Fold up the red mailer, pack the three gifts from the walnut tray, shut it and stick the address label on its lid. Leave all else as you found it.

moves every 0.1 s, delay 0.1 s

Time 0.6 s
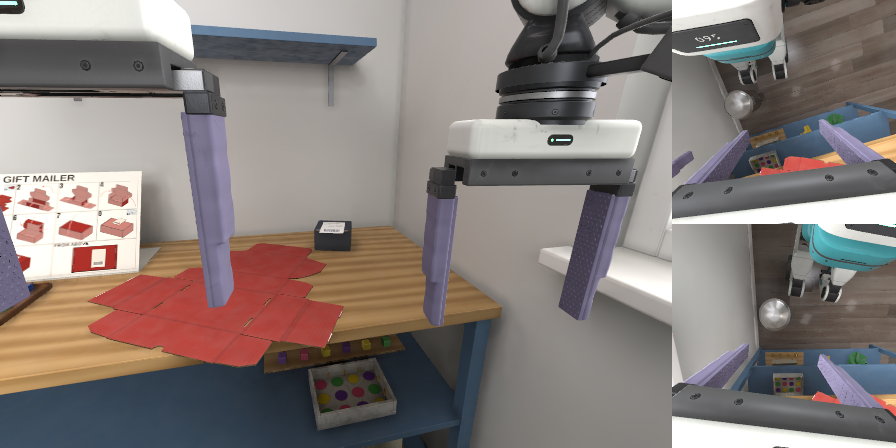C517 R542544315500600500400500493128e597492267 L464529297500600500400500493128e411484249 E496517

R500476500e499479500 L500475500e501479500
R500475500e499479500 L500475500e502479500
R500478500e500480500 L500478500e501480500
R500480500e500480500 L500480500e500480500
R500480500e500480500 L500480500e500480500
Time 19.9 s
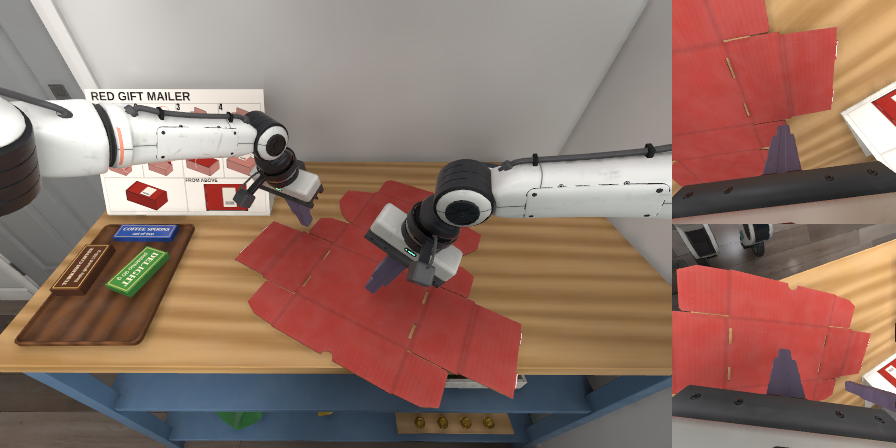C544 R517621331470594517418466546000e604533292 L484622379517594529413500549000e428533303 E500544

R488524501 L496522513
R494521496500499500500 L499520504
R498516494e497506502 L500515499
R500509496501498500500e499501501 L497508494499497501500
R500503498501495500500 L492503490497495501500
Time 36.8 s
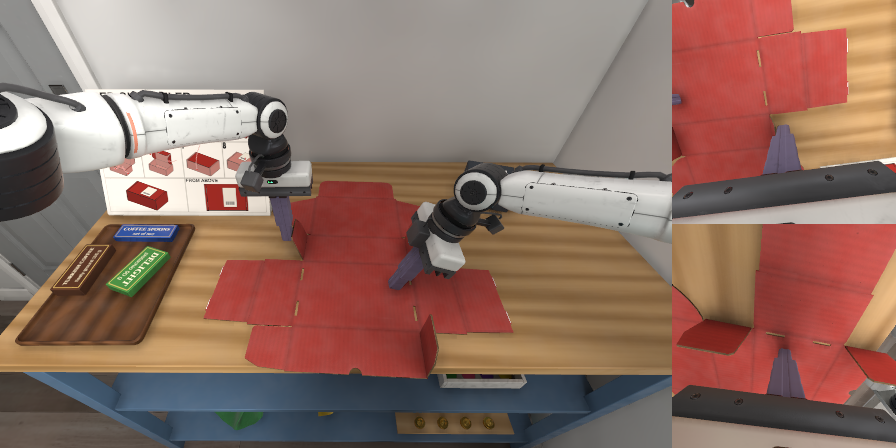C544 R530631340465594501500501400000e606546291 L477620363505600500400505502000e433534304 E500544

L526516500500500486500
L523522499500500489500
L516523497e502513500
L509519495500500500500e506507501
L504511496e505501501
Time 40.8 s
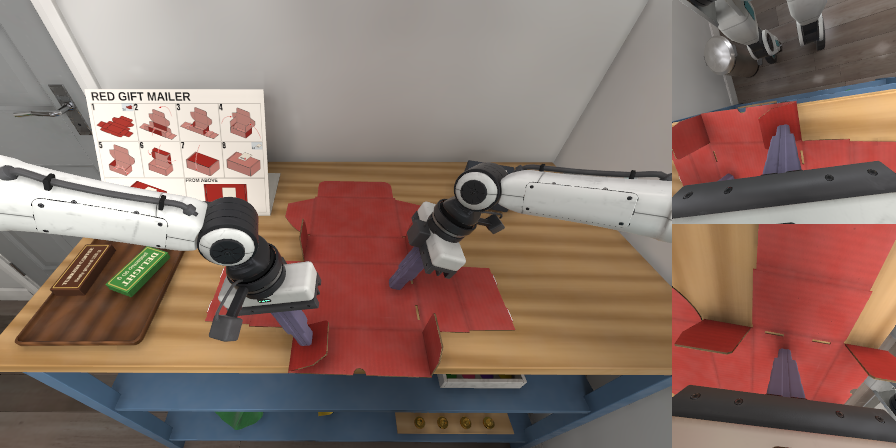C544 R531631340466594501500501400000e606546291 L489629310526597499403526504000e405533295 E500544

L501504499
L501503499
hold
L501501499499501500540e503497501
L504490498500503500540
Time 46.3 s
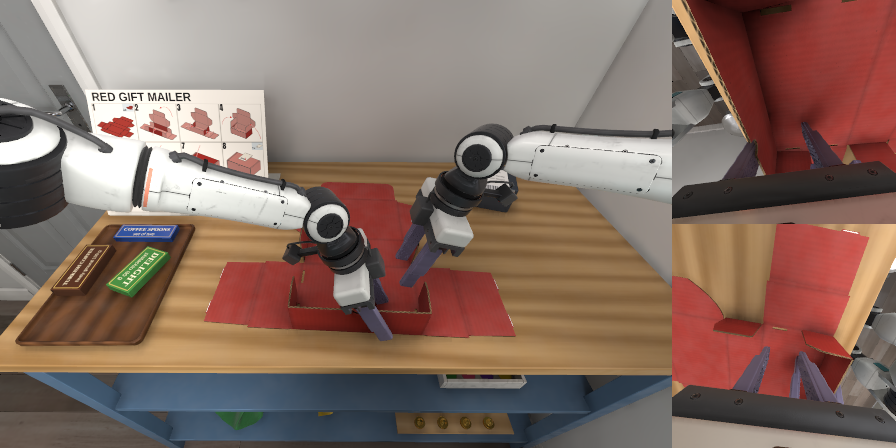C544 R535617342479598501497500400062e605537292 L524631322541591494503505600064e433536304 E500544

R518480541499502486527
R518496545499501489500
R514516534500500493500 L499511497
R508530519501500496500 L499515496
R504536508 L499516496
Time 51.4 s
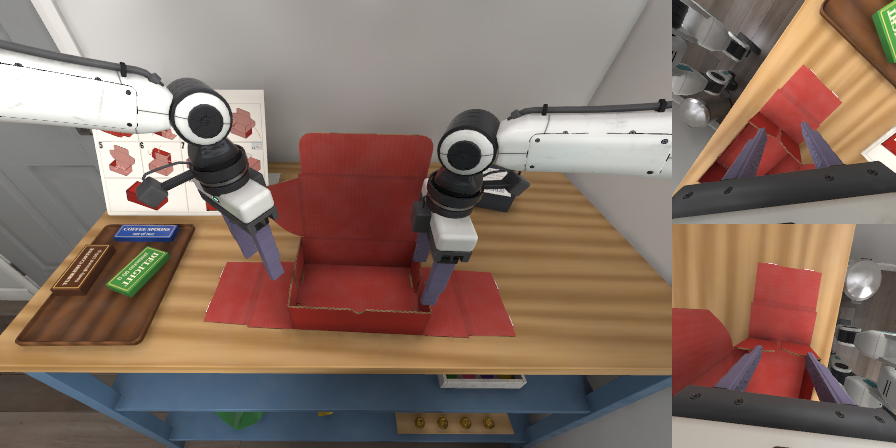C544 R540613331500600500496500400080e602529293 L467605334509600500423507563064e405512290 E500544

L449508513498469505500e478513490
L454508511499473505500e482514492
L462506509499478504500e487508493
L479504506499488502500
hold
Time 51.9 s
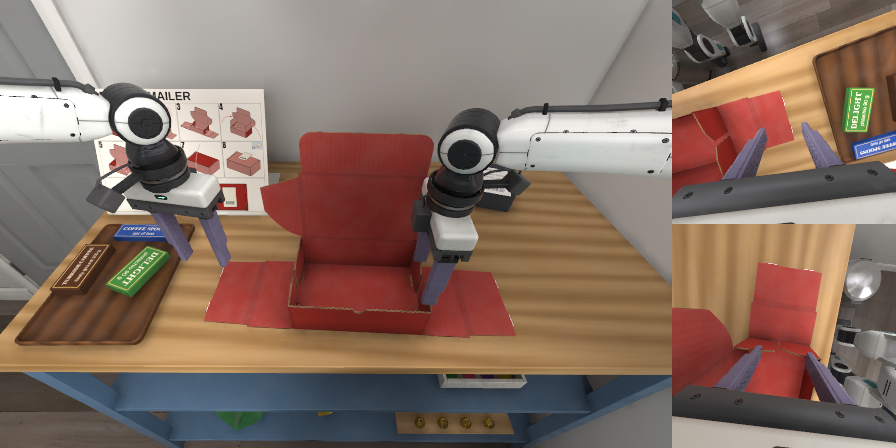C544 R540613331500600500496500400080e602529293 L440609339501600500401501515064e394519284 E500544

L500501501500500501500
hold
L500502501500500500460
L499507501500500500460
L497512501500500500460
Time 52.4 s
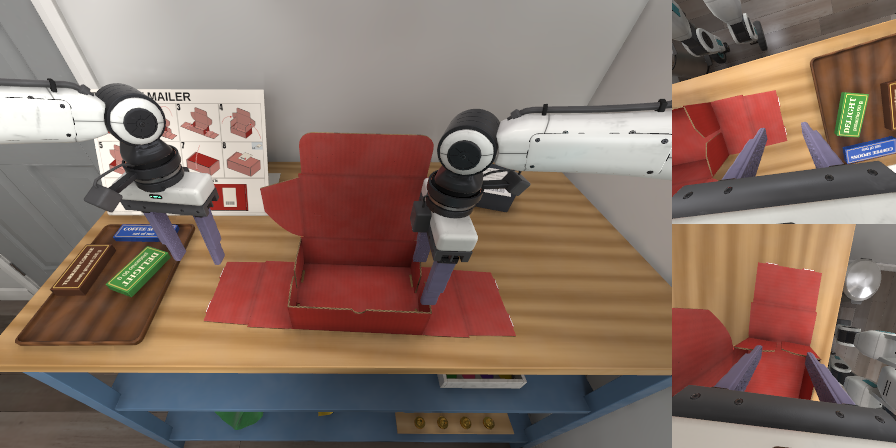C544 R540613331500600500496500400080e602529293 L439609340500600500401500512064e394519284 E500544

L497514501500500500460
L497514501500500500471
L497514501e497511501
L496514501e495515500
L496514501
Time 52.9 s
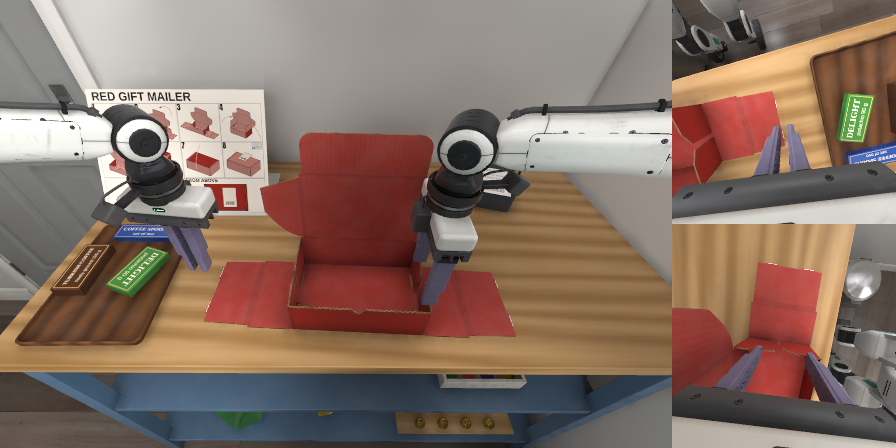C544 R540613331500600500496500400080e602529293 L437616340500600500401500512002e393523285 E500544

L497514501
L497515501
L496515501
L497516501
L498518501
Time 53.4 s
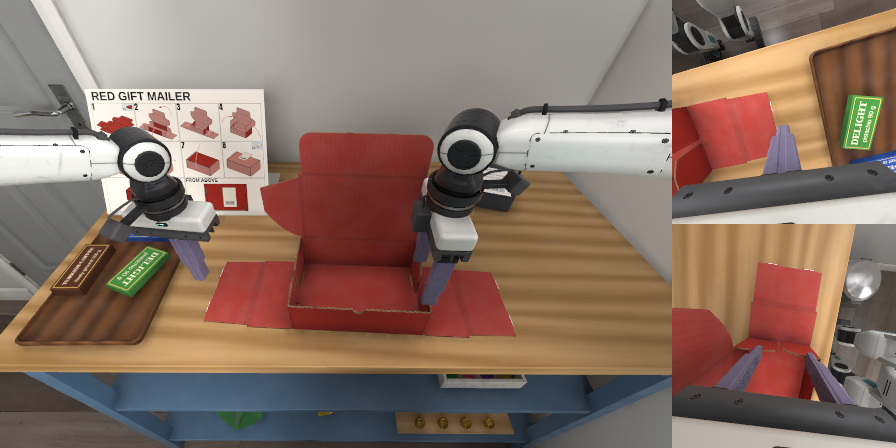C544 R540613331500600500496500400080e602529293 L435624340500600500401500512000e392528285 E500544

L501521501
L504522500
L510514500
L513503500502500499500e505498504
L512499500510500496500e488498490
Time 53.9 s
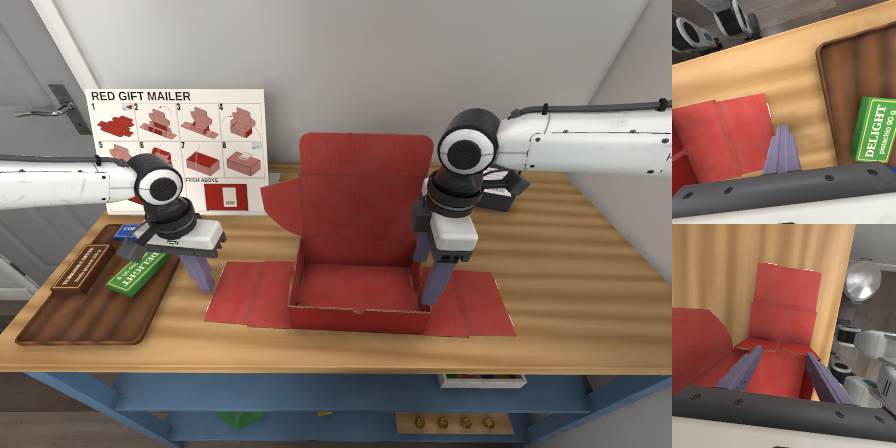C544 R540613331500600500496500400080e602529293 L436633340500600500401499511000e394533288 E500544

L507496500517499491500e468503472
L509494500515496483500e462512464
L510493499508494477500e467514464
L511495499503494474500
L511495498500495473500
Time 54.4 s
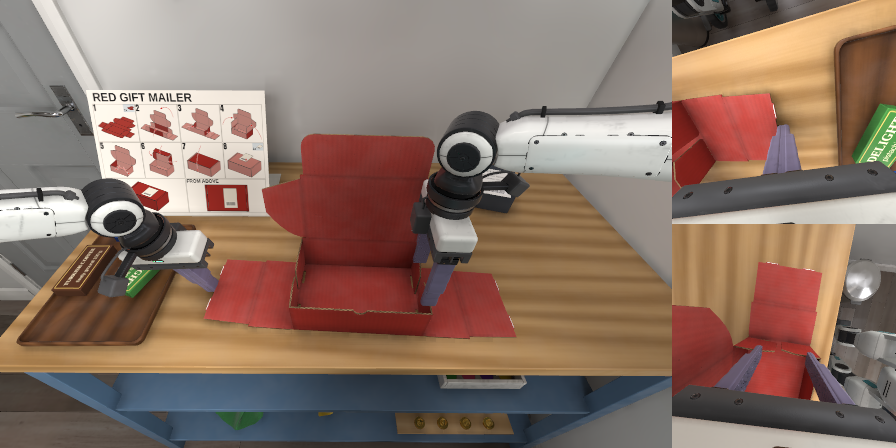C544 R541614331501600500496500400080e603529293 L438631340519596522402518506000e380536274 E500544

L513491499498498474500
L515486500496502476500
L520480500493506483500
L523476499491509491500
L523472501491508497500
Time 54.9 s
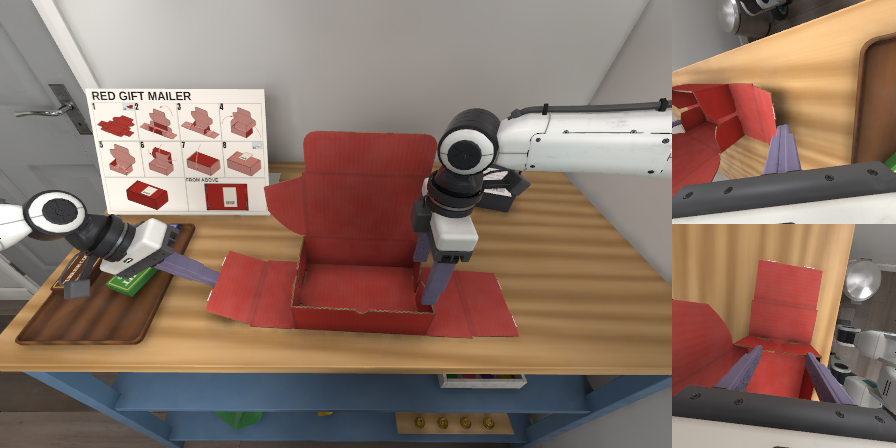C544 R540613331501600500496500400080e603529293 L443625339557581517418557502000e374543265 E500544

L521471502492507500500e514488522
L520473502493506501500e515486520
L517477502494504501500
L510487502
L503496502499501500500
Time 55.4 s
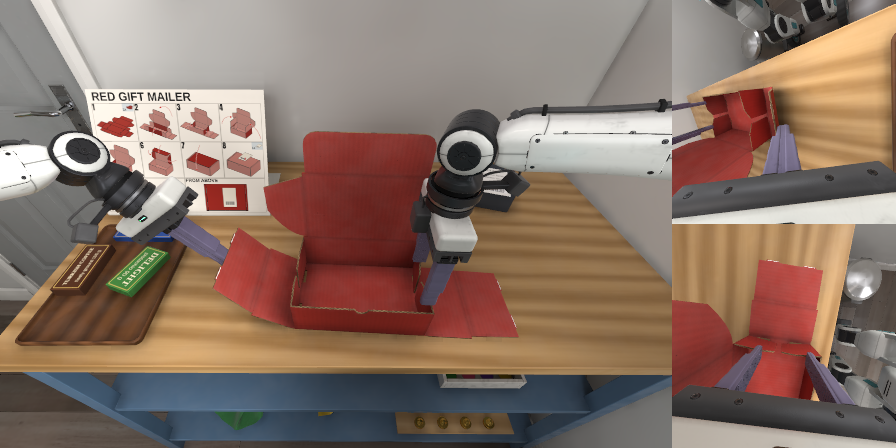C544 R540613331500600500495500400080e602529293 L454610339559581498419559504000e381539276 E500544

hold
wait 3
L500501502
hold
L501501502
hold
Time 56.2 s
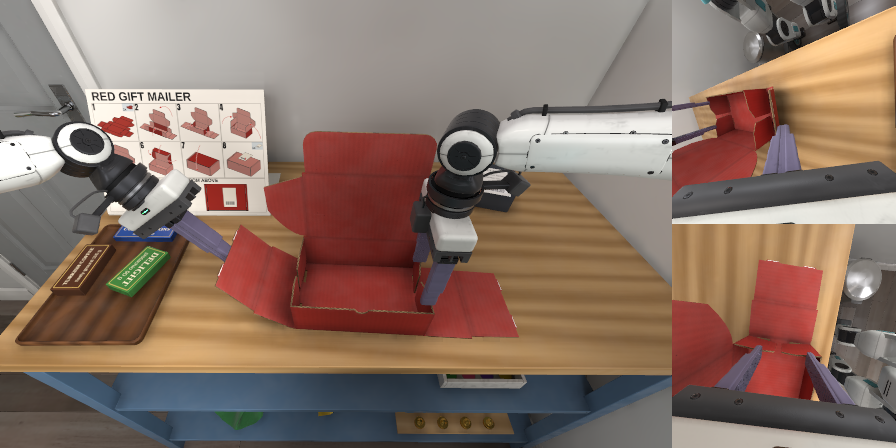C544 R540613331500600500495500400080e602529293 L454609340559581497419559504000e382538277 E500544

hold
hold
L512495501500500499540
L525489501500501497540
L533489500500501496540
L535493499499500496540
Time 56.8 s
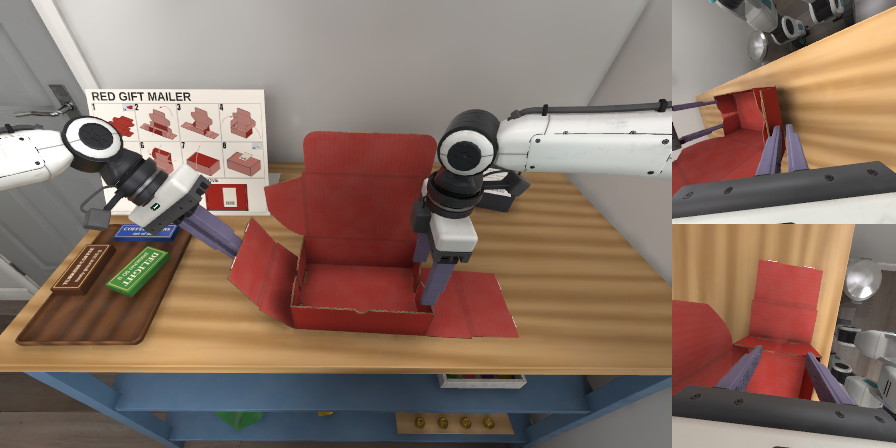C544 R540613331500600500495500400080e602529293 L461606340561579497421561505021e383538278 E500544

L535497499499500497521e511498511
L535501499500500497500e512499512
L532506499500500498500e512503512
L529510499500500498500e512505511
L524515500500500498500e511508510
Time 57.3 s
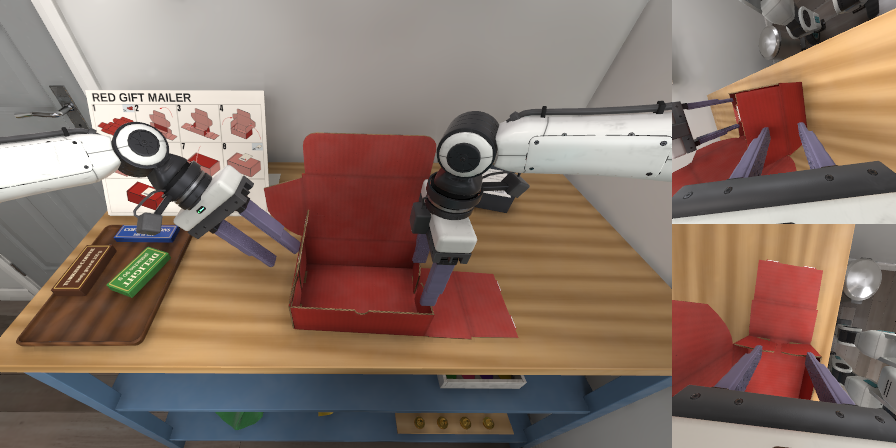C544 R540614331500600500495500400080e602529293 L480607339565576496424565504052e389539284 E500544

L519519500e510510508
L511523502503498502500e506505505
L504524505507495506500e503496503
L501520508513492512500e506478504
L501513511517490515500
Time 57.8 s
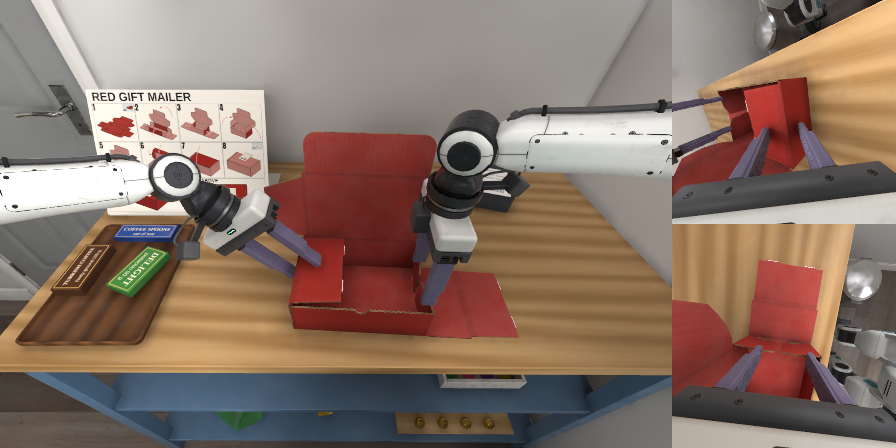C544 R540614331500600500495500400080e602529293 L487616340562579506421561505053e393541288 E500544

L502507510516490514500
L501506508514492512500e523467509
L500506507514493512500e517488508
L500508509515493513497e513510510
L500508512518493513500e514521512
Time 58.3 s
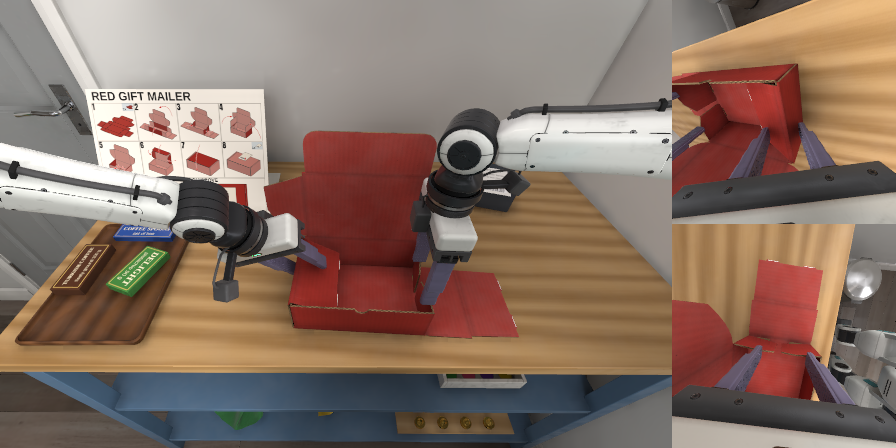C544 R540613331500600500495500400080e602529293 L488619343538584538408538508053e402524292 E500544

L500508514521493513500
L500508514522494514500
L499508514522494515500
L497508514522495514500
L491509514517496511500
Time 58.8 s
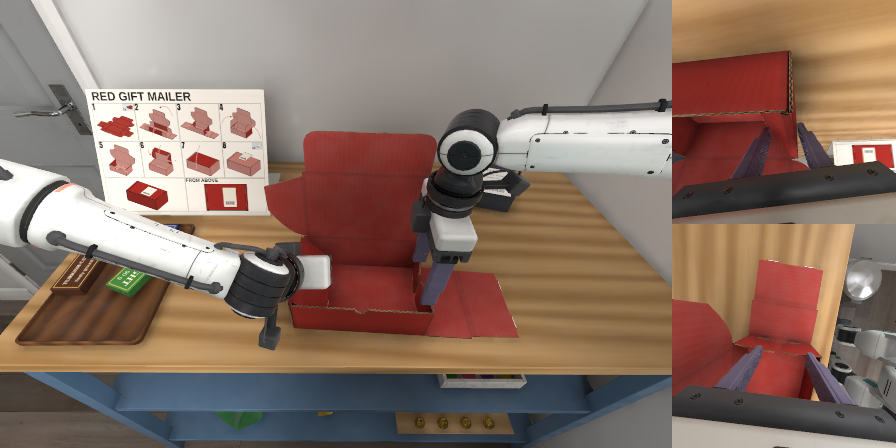C544 R540613331500600500495500400080e602529293 L489623349513568572401510508050e415536300 E500544

L485510512510498507500
L487508509504499504503
L494504504501499502500
hold
hold
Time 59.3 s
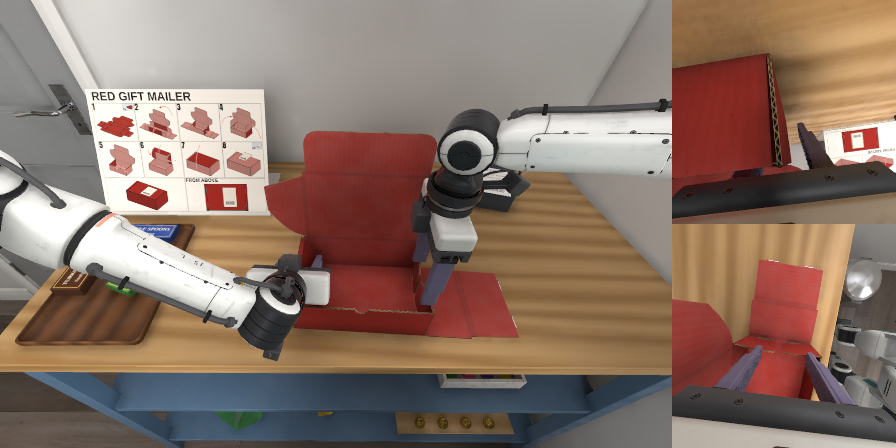C544 R540613331500600500495500400080e602529293 L485626353505559581400500506050e420543302 E500544

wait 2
L499501501500500500460
L499501501500500500460
L500501501500500501460
L499501502500499501460
L495502503500498501490
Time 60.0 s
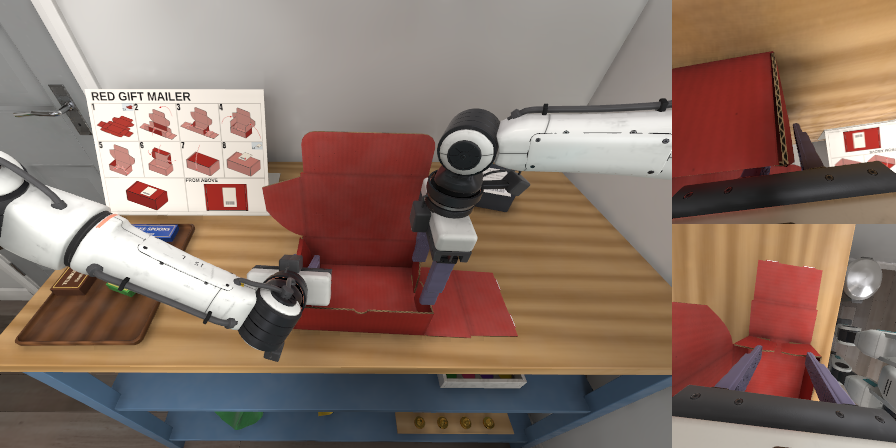C544 R540613331500600500495500400080e602529293 L486626352506559581400501507028e420543302 E500544

L497502503500499501490
L498503503500500502490
L499503502500500502492
L499502502500500501482
L501502501
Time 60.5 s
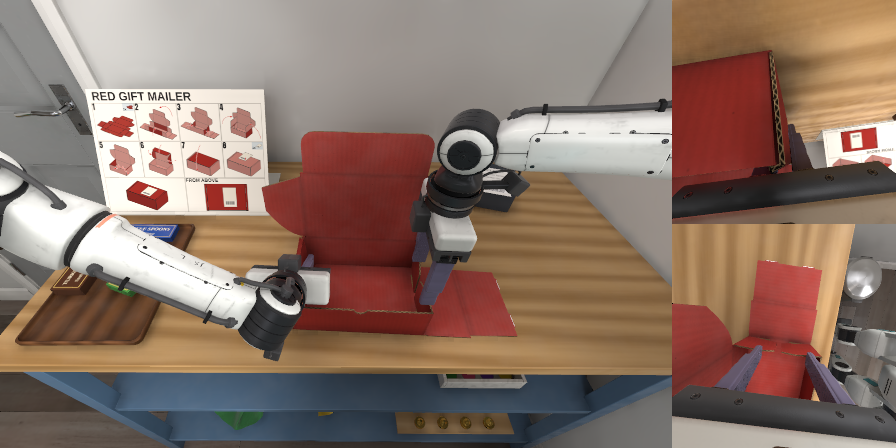C544 R540613331500600500495500400080e602529293 L484625353505558581400501505013e420543301 E500544

hold
hold
hold
L503502501499501500510
L503502501499501500506
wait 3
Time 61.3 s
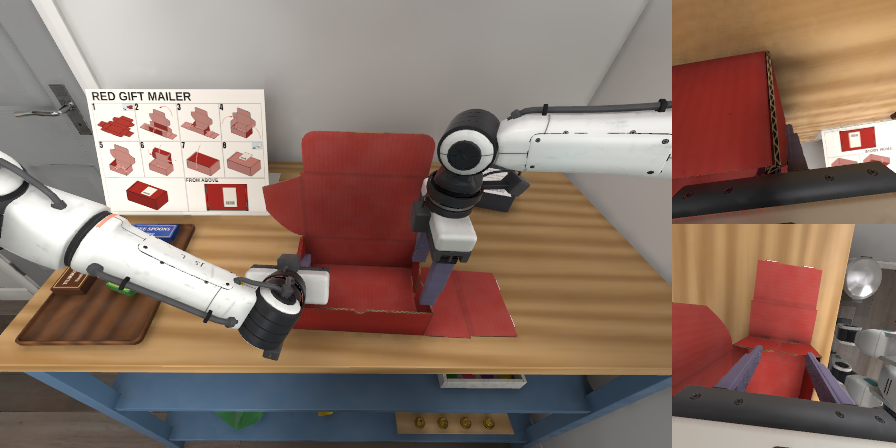C544 R540613331500600500495500400080e602529293 L484625353504558581400500505010e420543302 E500544

hold
L500501501500500503500
L498501502501500510500
L497502502501500513500
L499506501502500508500
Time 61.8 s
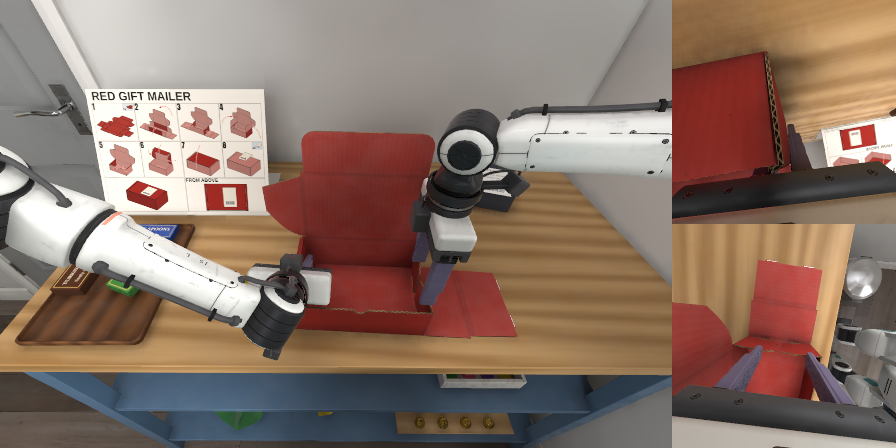C544 R540613331500600500495500400080e602529293 L484626353501559581400493506015e422542302 E500544

L500510501e504515500
L501515499503500501500e500521499
L501518499e503522499
L501520498504500501500e505522499
L501521498e507523499
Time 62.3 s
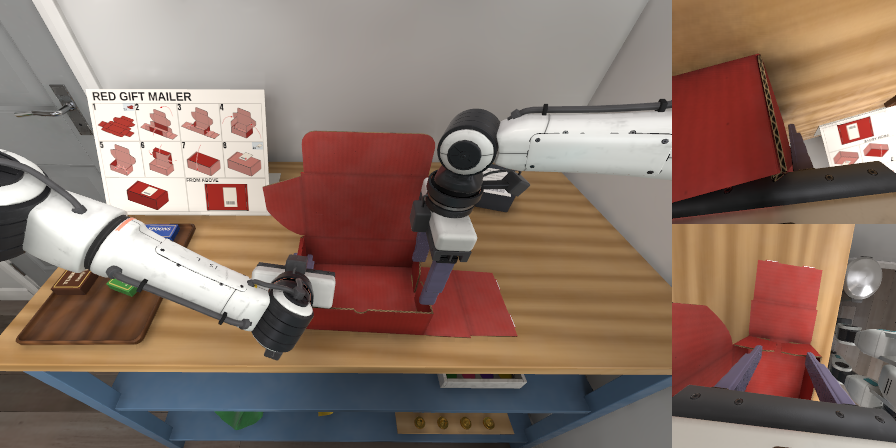C544 R540613331500600500495500400080e602529293 L484626354498558582401488507018e423545303 E500544

Le507523499
L501518499
L500512500505500502500e504518499
L500507501504500502500e501517498
L500503502504500502500e502512499
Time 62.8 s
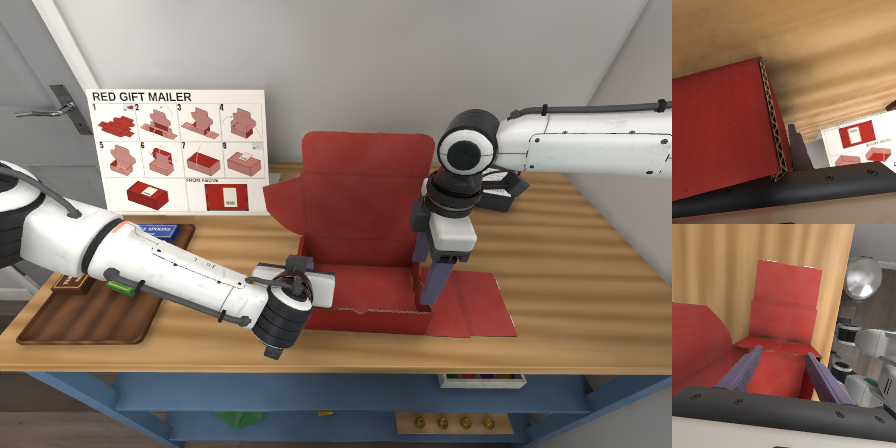C544 R540613331500600500495500400080e602529293 L483627353498560580401488507017e421547302 E500544

L501500503
L501499503505500502500
hold
hold
hold
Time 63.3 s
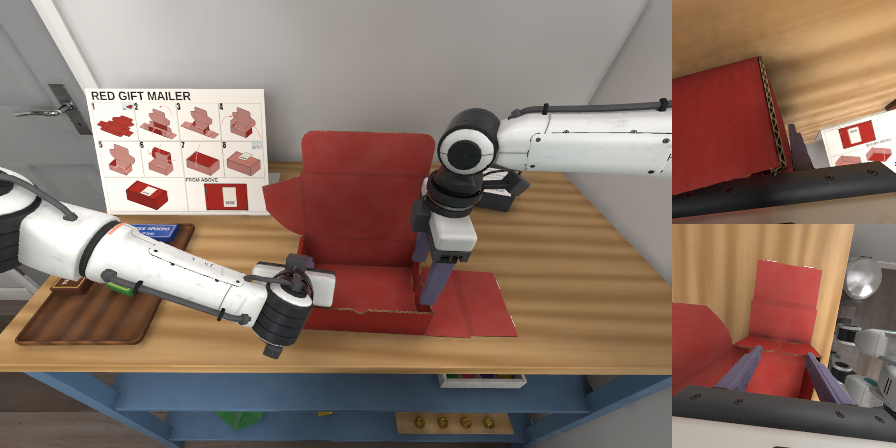C544 R540613331500600500495500400080e602529293 L483627353498561579401487507018e420549301 E500544

L501499502503499493491
L502497501502499487491
L501499501502499491492
L500500502502500497490
hold
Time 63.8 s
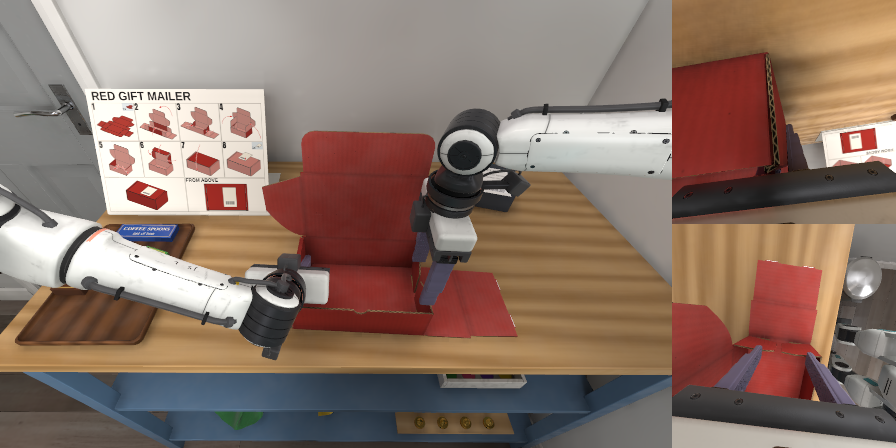C544 R540613331500600500495500400080e603529293 L484626353504560580400500505009e415550299 E500544

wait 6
L500500502501500500510
L500500502501500500506e501497501
hold
hold
hold
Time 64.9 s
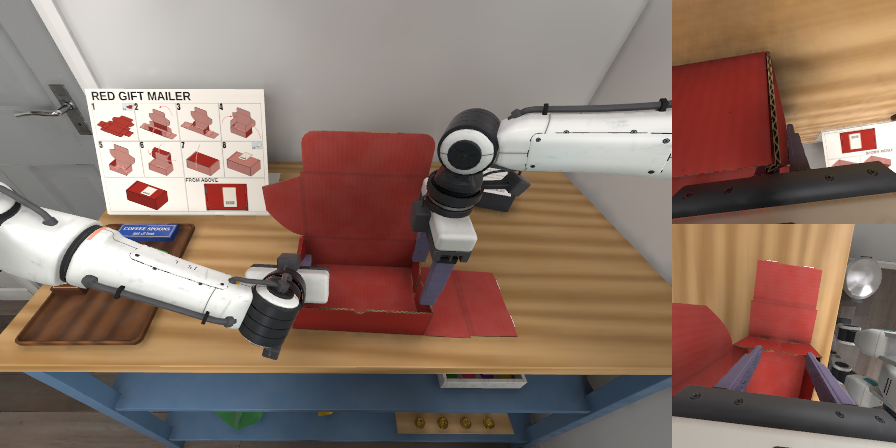C544 R540613331500600500495500400080e602529293 L484625353504559580400500505019e415549299 E500544

L501502500
L500501500500501504500
L498501500501501511500
L497503501501500512500
L497508501501499507500
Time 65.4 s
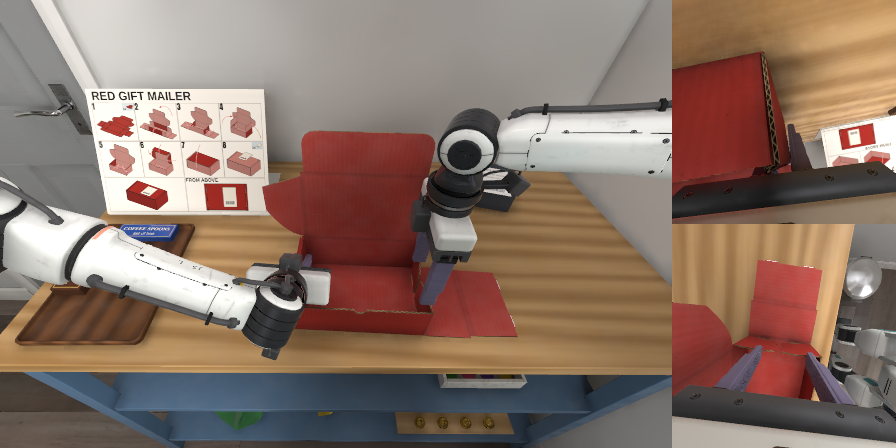C544 R540613331500600500495500400080e602529293 L483625353501558581400492506015e418549300 E500544

L498512500502499502500
L498516499503500501500
L498520498503500501500e508513500
L498524498505500501500
L498526497
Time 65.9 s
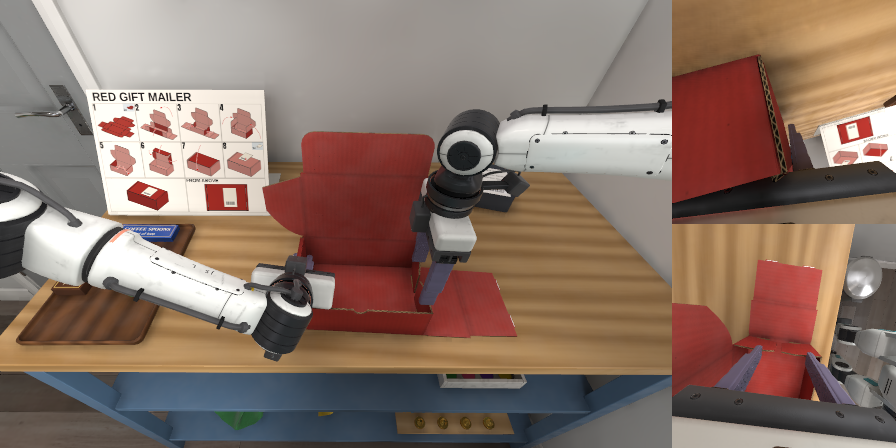C544 R540613331500600500495500400080e602529293 L483626353498557582401488506017e420550301 E500544

hold
L498520498
L498512500505500502500
L498506501504499502500
L498501503505499502500
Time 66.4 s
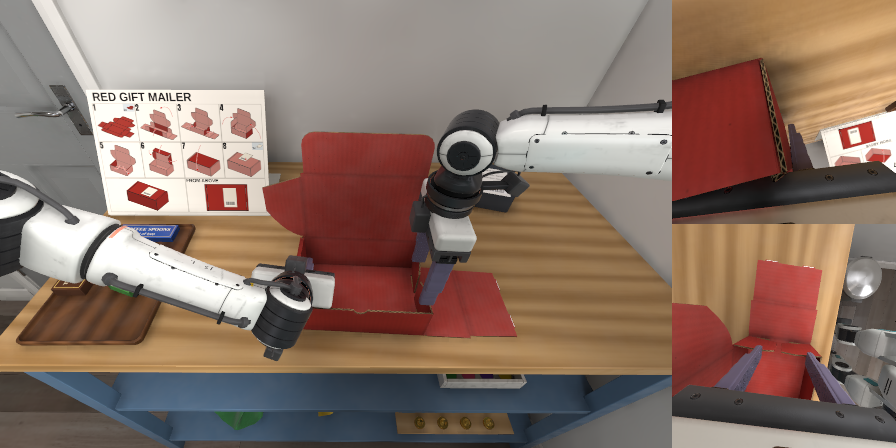C544 R540613331500600500495500400080e602529293 L483628353498561579401488507017e420549301 E500544

L498499504
hold
hold
hold
hold
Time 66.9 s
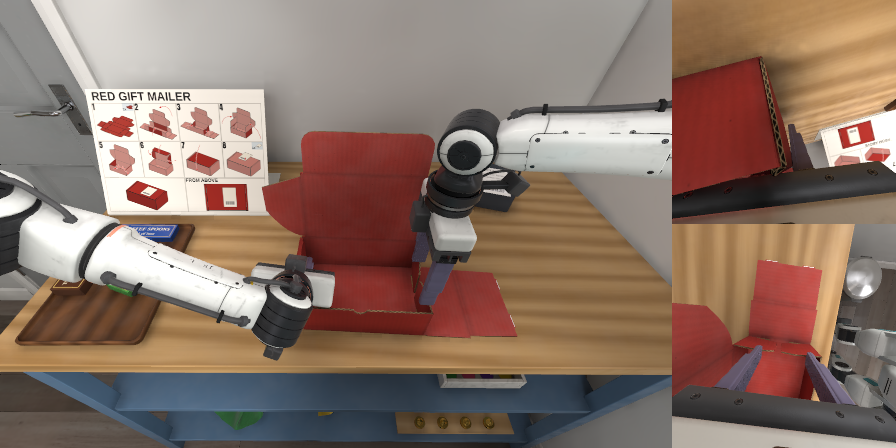C544 R540613331500600500495500400080e602529293 L483627352498560580401488506017e420549301 E500544

L500500502502499494491
L502498502502499488491e485503495
L501498502502500491492
L501500501501500496486
hold
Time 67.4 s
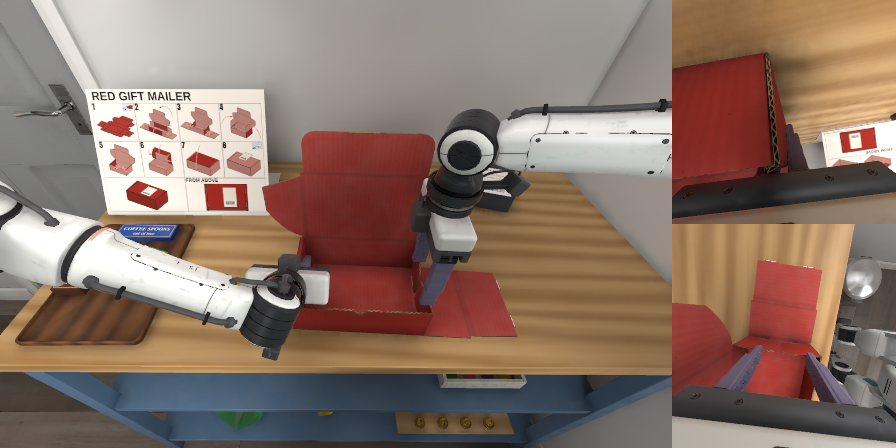C544 R540613331500600500495500400080e602529293 L484626352504560580400500506010e415549299 E500544

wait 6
L501500502501501500510
L501500502501501500506
hold
L500500501
hold
hold
L500502501501500504500
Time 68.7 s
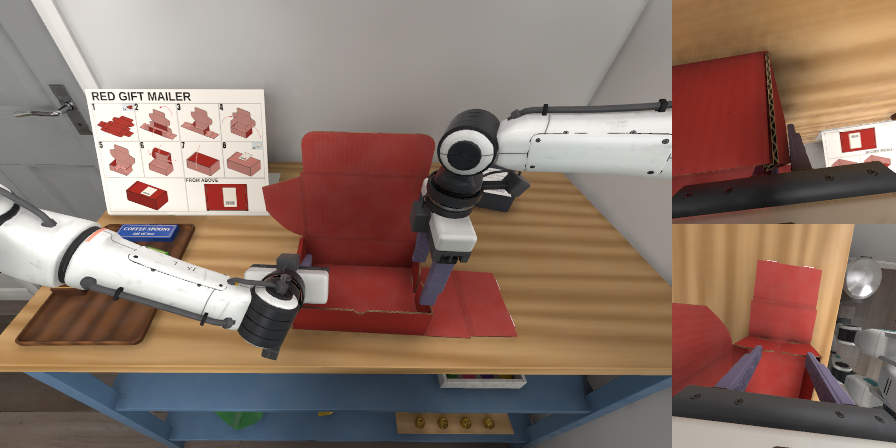C544 R540613331500600500495500400080e602529293 L484626353504559581400500505015e415550299 E500544

L497502501501500512500
L497504500501500512500e518497506
L498508500501499507500
L498511500502500502500
L499515499503500500500
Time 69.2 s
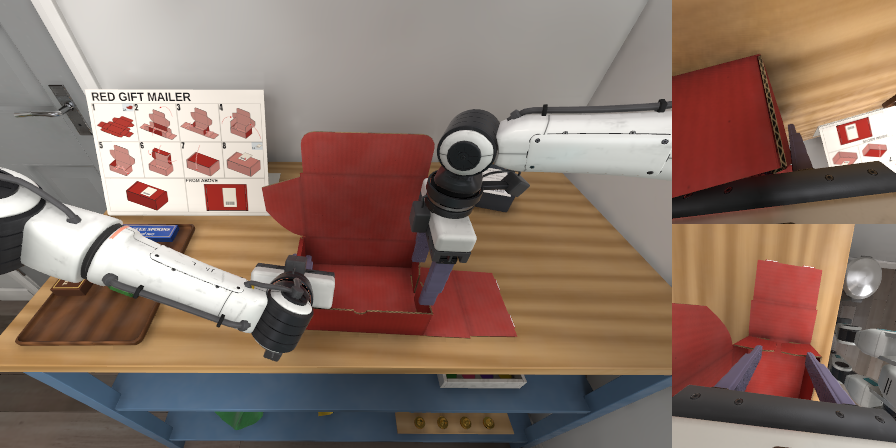C544 R540613331500600500495500400080e602529293 L483626353497558582401487506017e421549301 E500544

L499520498504500501500
L499525497505501501500
L499527496506501501500
L499527497
L498522498506500502500
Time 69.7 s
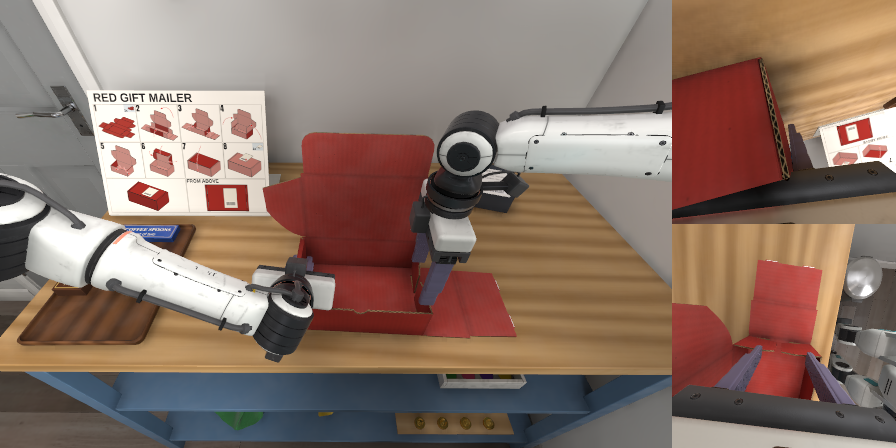C544 R540614332500600500495500400080e602529294 L483627354498557582401488506017e420551302 E500544

L497513500504499502500e508509501
L497506501504499502500
L499499503506500502500
L499497504505500501500
hold
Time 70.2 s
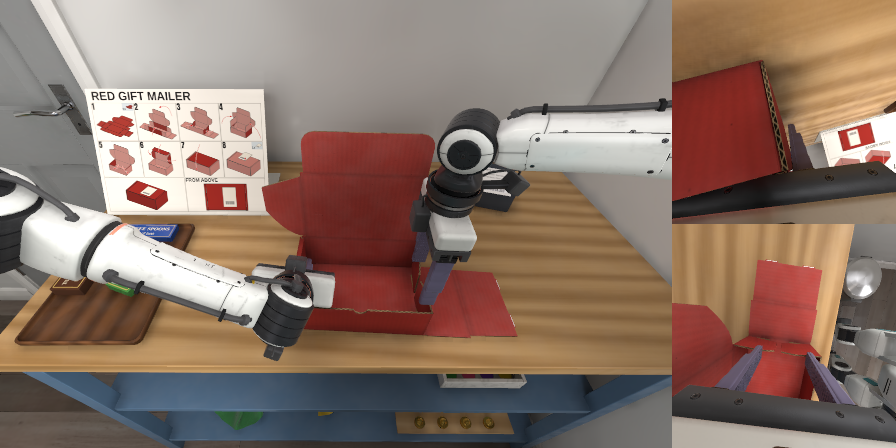C544 R540613331500600500495500400079e602529293 L483628352497562579401487506017e420549301 E500544

hold
hold
L501501502503500494492
R502510499 L503501502502500487492
R502500499 L502502502501500490492
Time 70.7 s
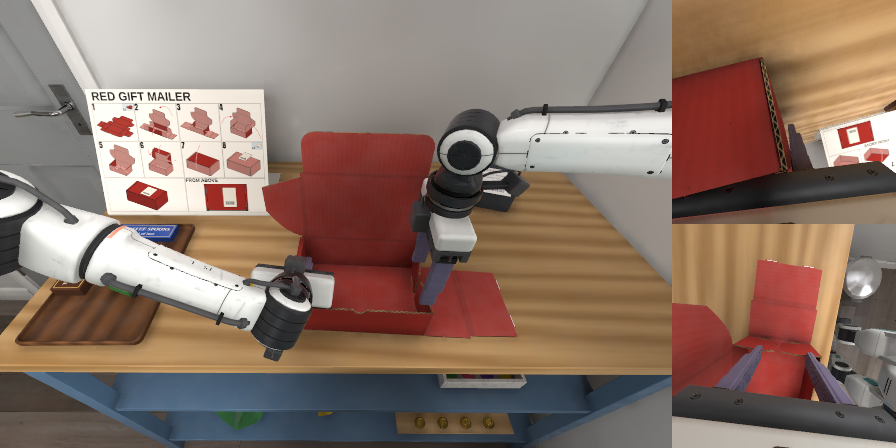C544 R540613331500600500495500400079e602529293 L483627353499559580401491505016e418549301 E500544

R504488499500501500500 L500503502501500497485
R512481502501510500500
R521482504501520500500e513490489
R525489506500525500500e513492489 L497503503
R525495510500527500500e511496491 L493503506
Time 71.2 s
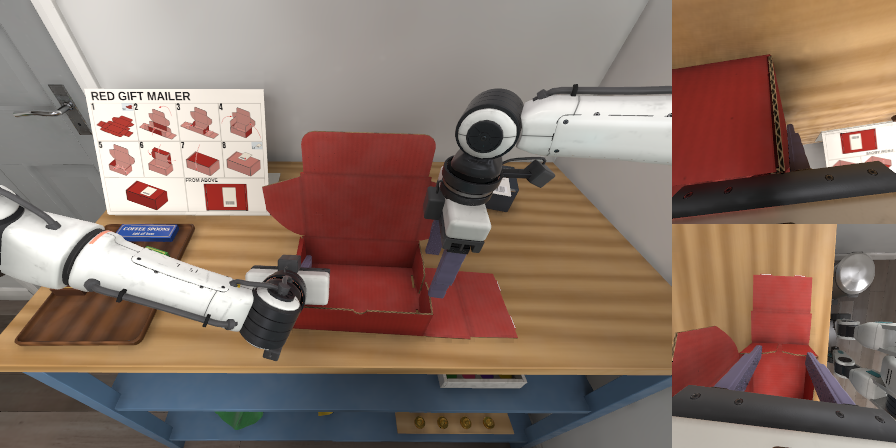C544 R545607331500600500479500402080e606526289 L484627353504560580400500505010e415550299 E500544

R522498514500528500500e507499494 L489503509501499500500
R519499515500528500500e503500497 L486503510501498500500e495497498
R517501516500527499500e500500500 L484503511
R516503518500527500500 L483503512501498500500
R514505518500527500500 L483504512
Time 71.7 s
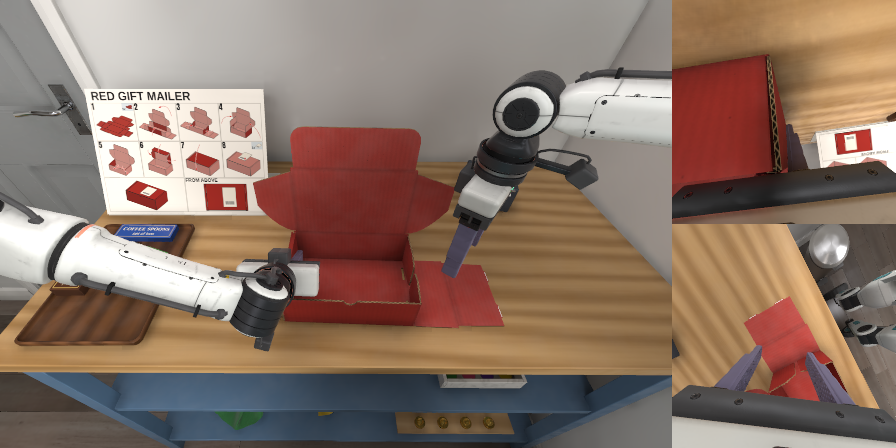C544 R557605338500600500432500426080e610525286 L478626357503559580400500504009e412548298 E500544

R514506518500527500500 L483504512501498500500
R515506517500526500500 L484504512
R516506515500526500500e498501502 L486504511501499500500
R517506512500527499500 L487504509
R517505510500524499500 L490504506501499500500
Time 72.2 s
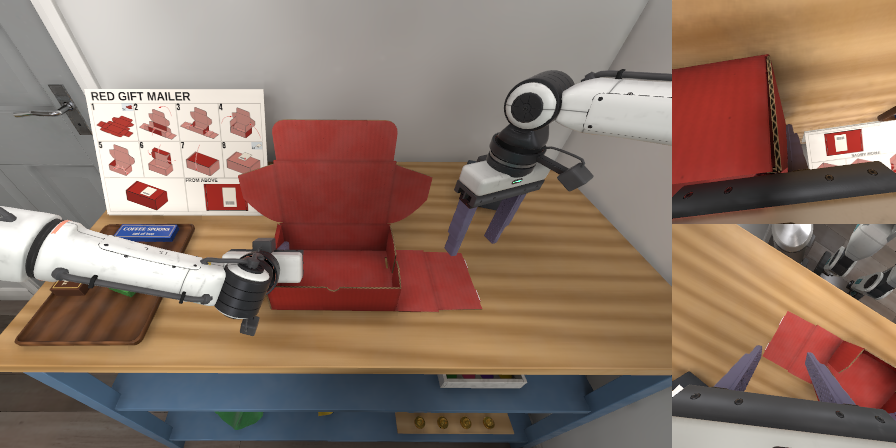C544 R565608347499600500405499470080e609527288 L470627363501559580400500501009e407547296 E500544

R511504506500514500500 L494504504
R504502502
hold
hold
hold
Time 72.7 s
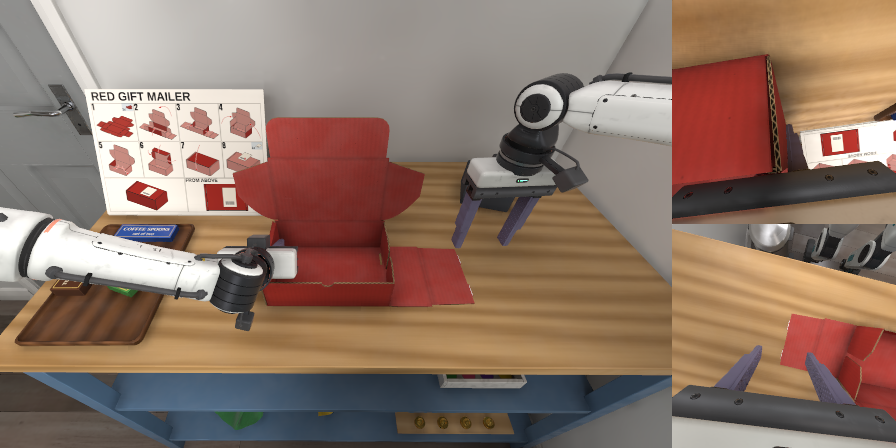C544 R570609350500600500400500493080e609528287 L468627364500559581400500500009e406547295 E500544

R500500501
R501503501500500500460
R502509500500501500460
R503514500500501500460
R504515500
R504514500500500500460
